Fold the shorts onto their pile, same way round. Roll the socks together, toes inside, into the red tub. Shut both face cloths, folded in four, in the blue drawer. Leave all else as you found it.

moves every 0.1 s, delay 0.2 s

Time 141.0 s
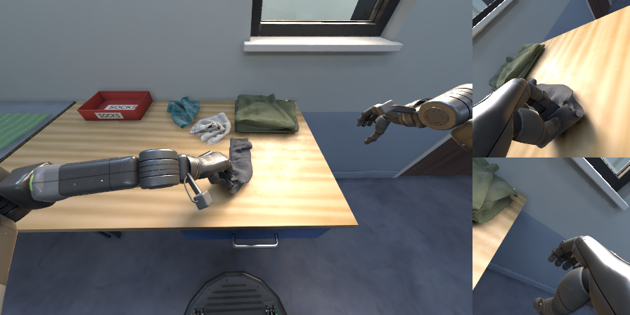C549 R610586355502598517513482598063t515508624i521586625m504586625r488586622l472588610e633559250 L490604318512599511431516429000t517457622i522440626m504442626r487449622l472446609e389564282 E498539

L503495503488499511500
L503496503489498511500t501476488
L504496504489498511500
L504496504488499511500
L504497504488499511500
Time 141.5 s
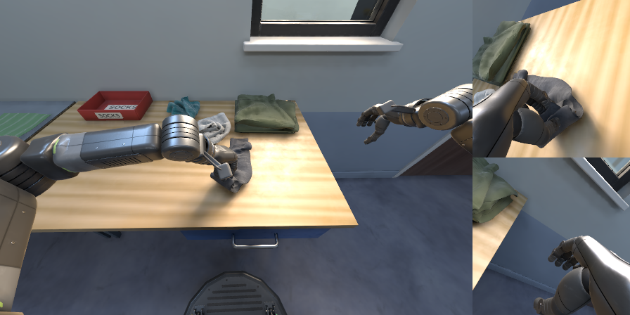C549 R610586355502598517513482598063t515508624i521586625m504586625r488586622l472588610e633559250 L491602319492599490433487427000t517457622i522440626m504443626r487449622l472446609e400556291 E498539

L504499504488498511500
L504499505489498511500l500501500
L504499505488498511500
L504500505488498511500e531492510
L504501506488497510500
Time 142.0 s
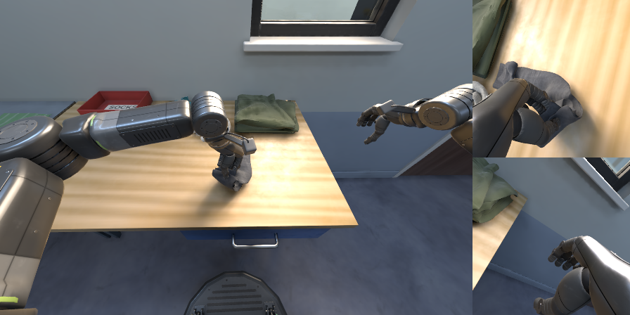C549 R610586355502598517513482598063t515508624i521586625m504586625r488586622l472588610e633559250 L493601320474591469440459431000t517457622i522440626m504443626r487449622l472446609e414551298 E498539

L505501507488497510500
L505502507487497510500
L505503507487497510500
L505503507487497510500
L505503507489497509500
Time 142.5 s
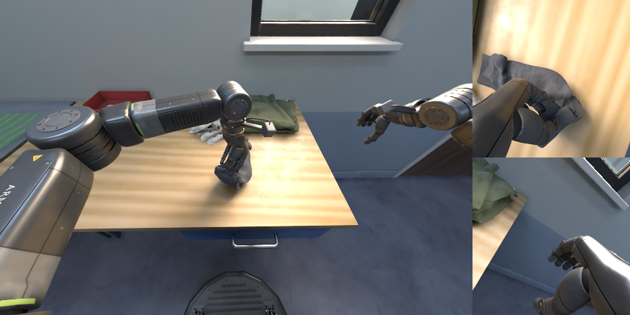C549 R610586354503598517513482598063t515508624i521586625m504586625r488586622l472588610e633559250 L495601323460576448453435441000t517457622i522441626m504443626r487449622l472447609e430549303 E498539

L504503507494497506500
L503503506498496502500
L503505507500496500500
L503507507501496500500
L504508507501496500500
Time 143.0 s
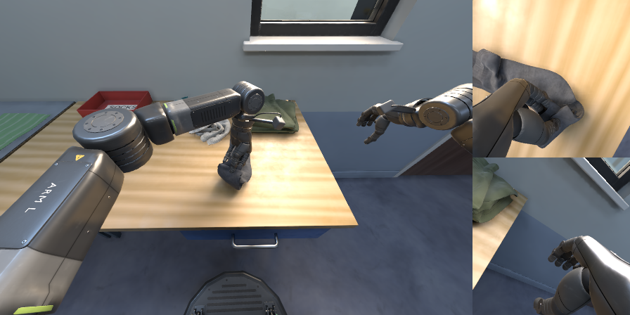C549 R610586354502598517513482598063t515508624i521586625m504586625r488586622l472588610e633559250 L497603327455561435465421450000t517457622i522441626m504443626r487449622l472447609e444551304 E498539

L504507506501496500500
L501504504
hold
hold
hold
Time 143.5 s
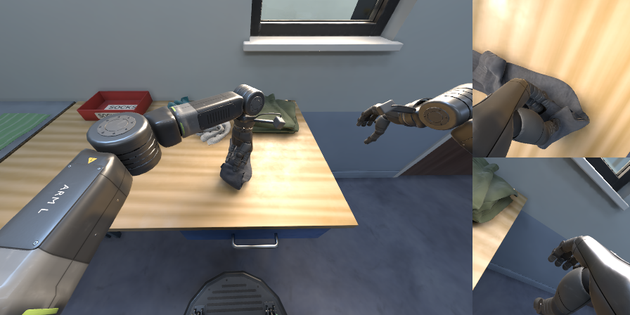C549 R610586354502598517513482598063t515508624i521586625m504586625r488586622l472588610e633559250 L500606330459562433469421447000t517457622i522441626m504443626r487449622l472447609e448553304 E498539

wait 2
L500499499500500499500t501477489i498518493l500499500
L500499499501500498500t500488495i498512496m500504497r500497500l500496500
L500499499502500498500t498503500i498503499m500499499r500492500l500493500
L499499500502500499500t498508502i498500500m500498500l499493500
L499499500502500499500t498513502i499496499m500494500r500492500l500493500
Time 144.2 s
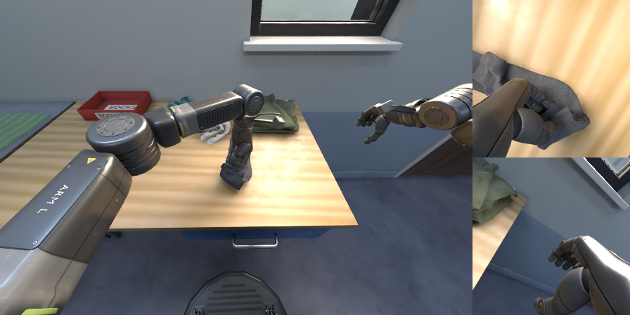C549 R610586354502598517513482598063t515508624i521586625m504586625r488586622l472588610e633559250 L500607330460563434467423446002t516459623i522441626m504442625r487446622l472444609e447553304 E498539

L499499500502500499500t499509501i500497499m500496500r500496500
L499499499503500498500t500509500i500493500m500493500r500493500l500492500
L500499500t500501500i500498500m500498500r500497500l500497500
L502497503503500498500t500505500i500493500m500494500r500493500l500493500
L504494506504500498500t500504500i500494500m500495500r500494500l500494500
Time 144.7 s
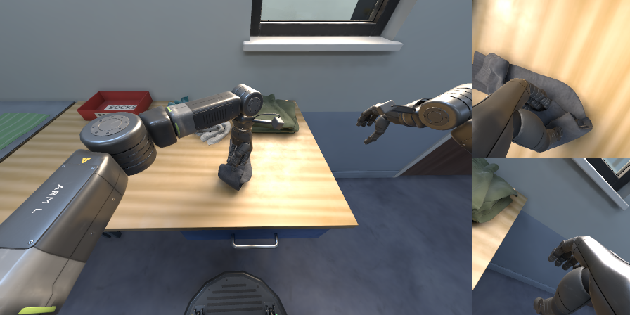C549 R610586354502598517513482598063t515508624i521586625m504586625r488586622l472588610e633559250 L500607331461566436466425443020t515472624i521436625m504436625r487436622l472434609e445553304 E498539

L504492508505500497500
L504492508504500497500
L504493508504500497500
L504492506505500497500t500503500i500498500m500497500r500498500l500498500
L502488502509500495500t500508500i500492500m500492500r500492500l500492500e488489500
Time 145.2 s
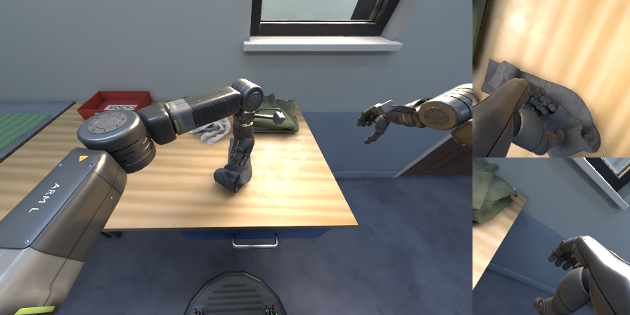C549 R610586354502598517513482598063t515508624i521586625m504586625r488586622l472588610e633559250 L502604335464572440463431438030t515476624i521430625m504430625r487430622l472428609e445552304 E498539

L499483498513500493500
L496480496515500491500
L496480495515500490500
L496480495515500490500
L496481494515500491500t501503500i500499500m500498500r500498500l500498500
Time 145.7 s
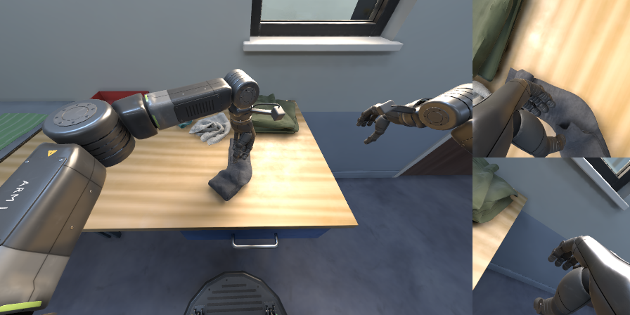C549 R610586354502598517513482598063t515508624i521586625m504586625r488586622l472588610e633559250 L503598336473586456456448427046t514483624i521422625m504423625r487422622l472420609e436547303 E498539

L495486491515500491500t501506500i500495500m500495500r500495500l501495500
L493490488515500491500m500495500
L491493486514500491500t500504500l500497500
L490494485514499491500
L490495485514500491500e471501488
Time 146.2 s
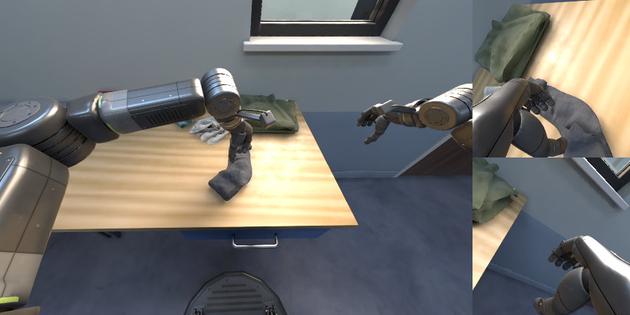C549 R610586354502598517513482598063t515508624i521586625m504586625r488586622l472588610e633559250 L501591333488598481450478416056t515488624i521418625m504418625r487417622l473415609e420544300 E498539

L491495485514500491500
L491494485514500491500
L491495485515500491500
L491494486515500491500
L492495486513500492500
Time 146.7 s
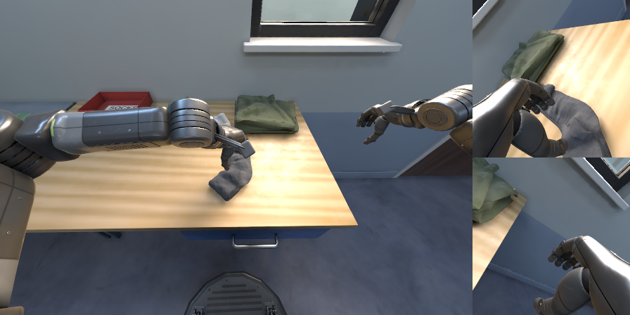C549 R610586355502598517513482598063t515508624i521586625m504586625r488586622l472588610e633559250 L498589327504600507449508414057t515489624i521417625m504417625r487417622l472415609e405546294 E498539

L494497491508500495500
L498499496
hold
L500499499
hold
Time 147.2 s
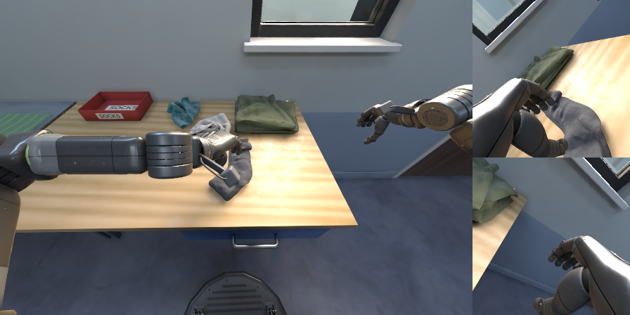C549 R610586355502598517513482598063t515508624i521586625m504586625r488586622l472588610e633559250 L496588324513597522451526417057t515489624i521417625m504417625r487417622l472415609e397551290 E498539

L496502496500502500500t500495500i500505500m500505500r500505500l500504500
L492509492500505500500t500491500i500504500m500502500l500505500
L488514488499508501500t500497500i500502500r500502500l500501500
L487516486498509501500t500496500i500502500m500501500r500501500l500502500
L487516486498509501500t501488498i500508499m500505499l500501500
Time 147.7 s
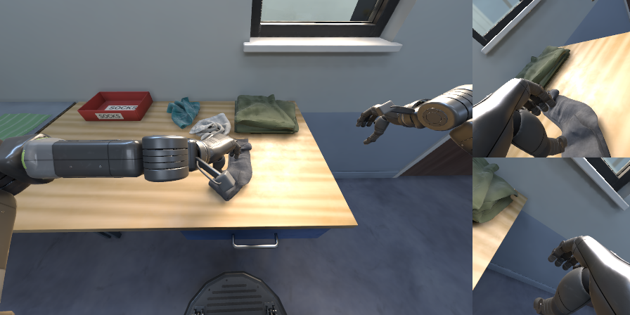C549 R610586355502598517513482598063t515508624i521586625m504586625r488586622l472588610e633559250 L494591322514597521447525419048t515484624i521421625m504420625r487421622l472419609e395552288 E498539

L487517486498508501500t500498500i500501500m500501500
L488516487499508501500t500503500i500499500m500501500e485503486
L488515486499509501500
L491514489499507501500
L495513495
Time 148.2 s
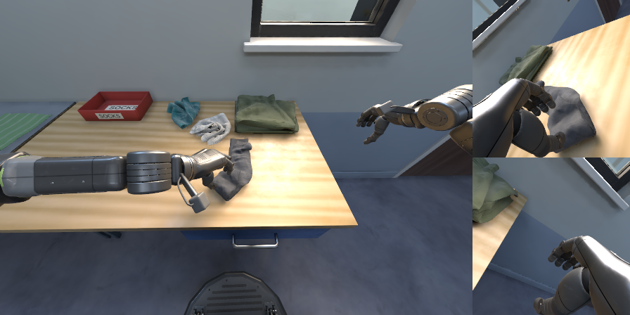C549 R610586355502598517513482598063t515508624i521586625m504586625r488586622l472588610e633559250 L488599315515598516434522428044t515481624i521423625m504422625r487421622l472420609e387555281 E498539

L500512500
L501512502
L502512502
L501511501500500500500
L501511501
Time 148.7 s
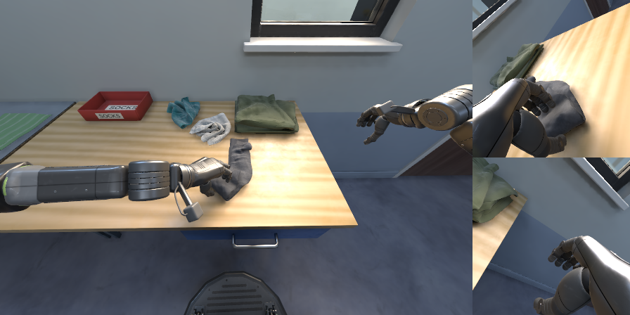C549 R610586355502598517513482598063t515508624i521586625m504586625r488586622l472588610e633559250 L487606314515598515431521431047t515484624i521422625m504422625r487421622l472420609e384558278 E498539

L501511501
L501508501501500499500t500499500r500505500l500504500
L501503501502500498500t500493500i500503500m500502500r500506500l500506500
L501500501503500497500t500498500i500502500r500502499l500501500
L501500501504500497500t500496500i500504500m500505500r500502499l500502500
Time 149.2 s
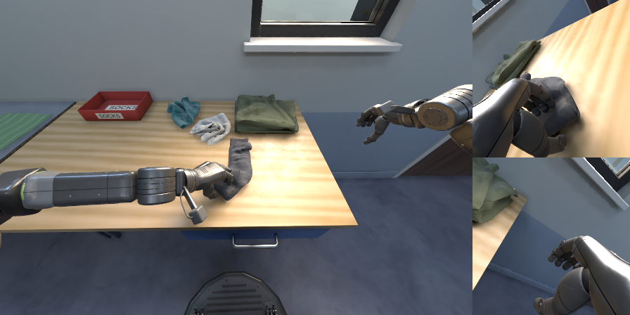C549 R610586355502598517513482598063t515508624i521586625m504586625r488586622l472588610e633559250 L488611315515598515431521431046t515484624i521422625m504422625r487424622l472422609e386562279 E498539

L501499501504500496500t500497500i500504500m500505500r500504500l500503500
L501500501504500495500i500504500m500505500
L501500501505500495500t500497500i500504500m500505500r500505500l500504500
L500500501506500495500t500497500i500504500m500504500l500504500
L500500501506500494500t500497500i500504500m500505500r500504500l500505500
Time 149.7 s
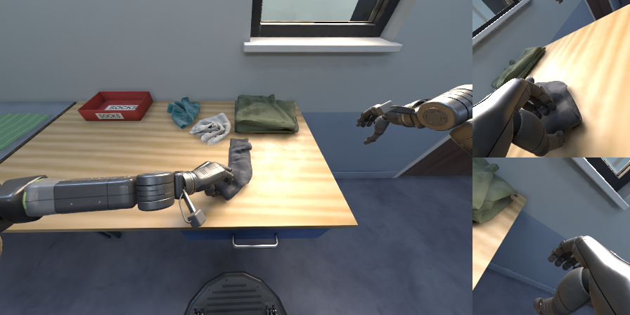C549 R610586355502598517513482598063t515508624i521586625m504586625r488586622l472588610e633559251 L489611316522595521433530433034t515478624i521428625m504429625r487429622l472427609e384566277 E498539

L500501501507500493500i500504500
L500501501508500492500t500497500i500504500m500505500r500505500l500505500
L500501500509500491500i500504500
L501501500510500489500t499498500i500504500m500505500r500505500l500504500
L500501500512500488500t499498501i500504500m500503500e495528477
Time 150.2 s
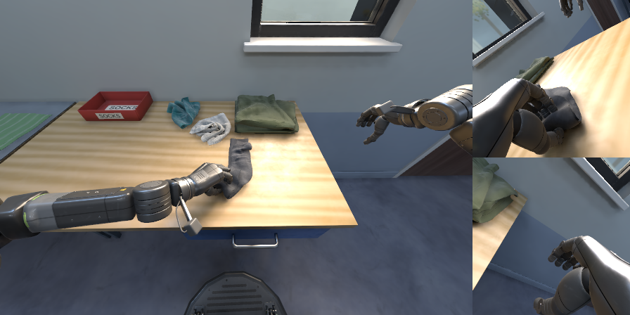C549 R610586355502598517513482598063t515508624i521586625m504586625r488586622l472588610e633559251 L490611317533588534438547438021t516472624i521435625m504436625r487436622l472434610e381575270 E498539

L499502500512500488500i500504500m500504500r500504500l500504500
L499502500510500490500t500498501i500504500
L499502500509499491500t500497500
L500501500509499491500t501494498i500503499m500502499r500504500l500504500
L500501499507500493500t502484494i500509497m500505498r500505500l500505500
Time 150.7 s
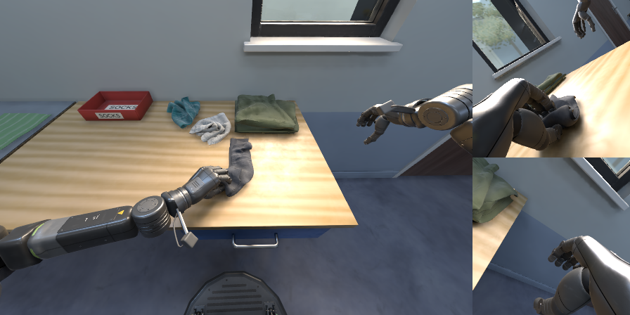C549 R610586355502598517513482598063t515508624i521586625m504586625r488586622l472588610e634559251 L491611318547575547447567447012t515467624i521440625m504441625r487441622l472438610e380586261 E498539

Lt502478491i500512495m500507497
Lt502483494i500509497
Lt501485495m501504499
Lt502478491i499512496m501507498r500501500l500501500
Lt503476489i499514495m501508497r500502500l500502500
Lt503475488i499515494m500509496
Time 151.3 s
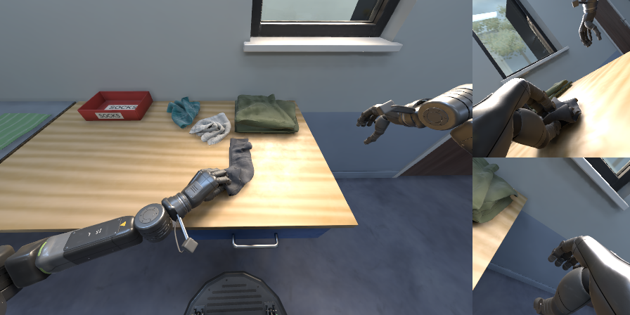C549 R610586355502598517513482598063t515508624i521586625m504586625r488586622l472588610e633559251 L491611318552567552452574453004t516461623i521443625m504443625r487446622l472444609e381594254 E498539

Li498516494m500509496r500502500l500502500
Lt502474488
hold
Lm501509497r500502500l501501500
Lt503473487i500517493l501502500
Lm501510496
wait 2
L500496500497500503500
L500492501492500507500
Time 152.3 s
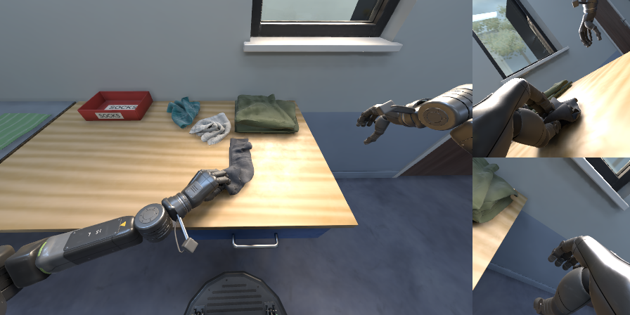C549 R610586355502598517513482598063t515508624i521586625m504586625r488586622l472588610e633559251 L492611318552567552452574453003t515461623i519443625m504444625r487450622l473448610e381594254 E498539

L500490501489500511500
L500491501488500512500
L501491500489500512500
L501491500489500512500
L501491500488500512500
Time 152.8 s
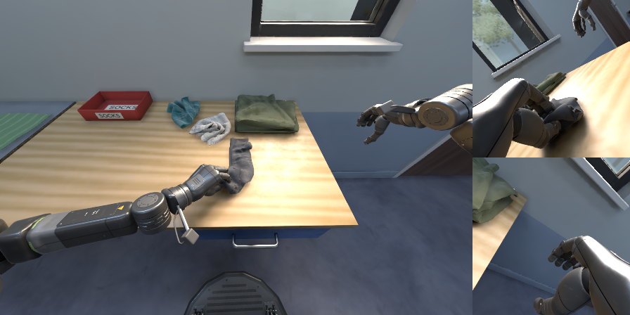C549 R610586355503598517513482598063t515508624i521586625m504586625r488586622l472588610e633559250 L492609318543579543444561444002t515461623i519443625m504445625r487450622l473448610e380581265 E498539

L500491500488500511500i501517493e510461525
L501493500488500511500e512464523
L501493501488500512500t503472487
L501493501488499512500r500501500
L501493501488499511500
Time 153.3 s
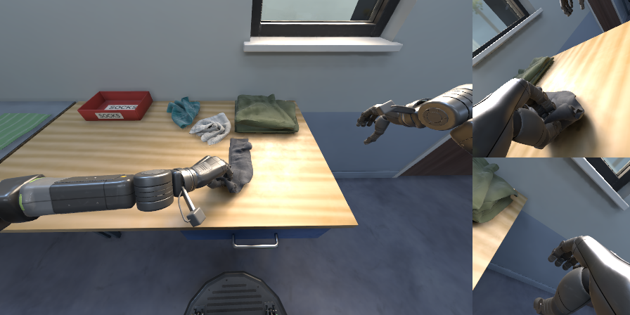C549 R610586355502598517513482598063t515508624i521586625m504586625r488586622l472588610e633559250 L492606318525593525434536434002t517462623i522444625m504445625r487450622l473448610e385564278 E498539

L502494502488499511500
L502494502488499511500
L503494502488498511500
L503494503488498511500
L503495503488498511500
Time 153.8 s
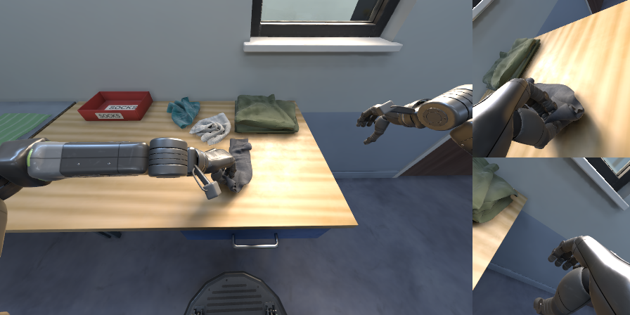C549 R610586355502598517513482598063t515508624i521586625m504586625r488586622l472588610e633559250 L492603319505600505431507428002t517462624i523444625m504445625r487451622l473448610e394550287 E498539

L503495503488498511500m501509496
L504496503488499511500
L504496504488499511500t502471486
L504498504489498511500l500501500
L504498505489498511500
